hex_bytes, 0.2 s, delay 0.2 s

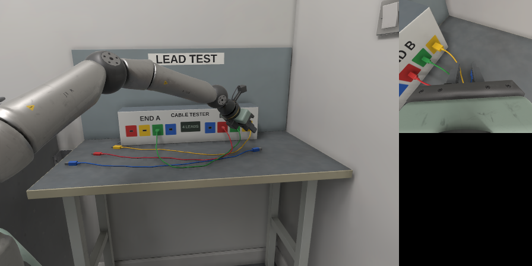R 190 244 937, 61 62 49, 62 1 -78, 27. Camera 334, 0 27 96, 100 2 0

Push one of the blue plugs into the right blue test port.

7B183E87F7367FC8A1B6D
